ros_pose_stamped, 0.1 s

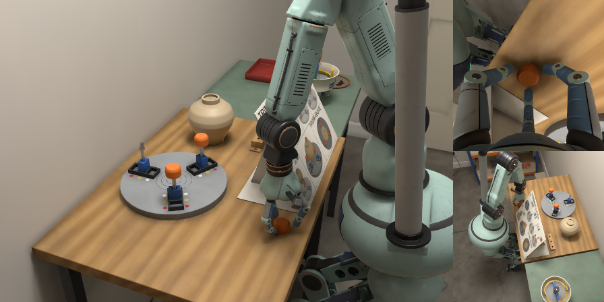R 164 187 28, -9 -2 -100, 98 20 -9, 55, tips 0 -35 146, 30 18 147, -31 18 146. Base. Camera -48 1036 766, 33 -78 -53, -92 -39 0
pose: {position: {x: 0.1635, y: 0.1874, z: 0.0279}, orientation: {x: -0.631, y: -0.775, z: 0.035, w: 0.027}}
gripper: {position: 0.0548}
thumb: {thumb_x: 0.0000, thumb_y: -0.0354, thumb_z: 0.1462}
index: {index_x: 0.0303, index_y: 0.0178, index_z: 0.1466}
middle: {middle_x: -0.0308, middle_y: 0.0179, middle_z: 0.1464}
base: {forward: 0.0000, left: 0.0000, turn_left: 0.000}

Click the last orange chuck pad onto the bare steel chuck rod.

pose: {position: {x: 0.1625, y: 0.1869, z: 0.0211}, orientation: {x: -0.631, y: -0.775, z: 0.034, w: 0.027}}
gripper: {position: 0.0434}
thumb: {thumb_x: 0.0000, thumb_y: -0.0274, thumb_z: 0.1462}
index: {index_x: 0.0228, index_y: 0.0133, index_z: 0.1466}
middle: {middle_x: -0.0233, middle_y: 0.0134, middle_z: 0.1464}
